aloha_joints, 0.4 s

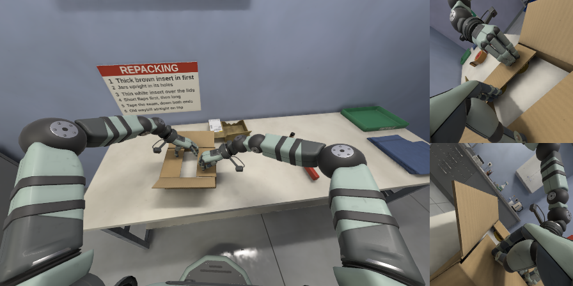R joints 96 22 64 82 10 -36 -103, 490 66 113, -6 37 -93, -14 92 37, 0, tips 10 39 101, 16 41 104, 2 40 104, -10 42 102. L joints 116 26 29 77 2 -43 -91, 568 158 109, -1 1 -100, -17 99 1, 80, tips 13 5 103, 18 -87 105, 4 -89 105, -10 -91 102. Torso joints 713. Base. Head 2 46. Camera 135 5 647, 69 3 -72, 4 -100 0
[2.031, 0.461, 0.514, 1.342, 0.036, -0.759, -1.590, 1.00, 0.013, 0.005, 0.103, 0.018, -0.087, 0.105, 0.004, -0.089, 0.105, -0.010, -0.091, 0.102, 1.670, 0.375, 1.123, 1.434, 0.174, -0.631, -1.806, 0.00, 0.010, 0.039, 0.101, 0.016, 0.041, 0.104, 0.002, 0.040, 0.104, -0.010, 0.042, 0.102, 0.713, 0.000, 0.000, 0.000, 0.039, 0.802]

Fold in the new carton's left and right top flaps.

[2.027, 0.466, 0.521, 1.343, 0.028, -0.761, -1.589, 1.00, 0.016, 0.006, 0.104, 0.019, -0.096, 0.101, 0.003, -0.096, 0.104, -0.011, -0.091, 0.102, 1.722, 0.411, 1.137, 1.508, 0.188, -0.614, -1.767, 0.00, 0.016, 0.059, 0.091, 0.017, 0.027, 0.098, 0.004, 0.034, 0.101, -0.010, 0.042, 0.102, 0.713, 0.000, 0.000, 0.000, 0.040, 0.803]
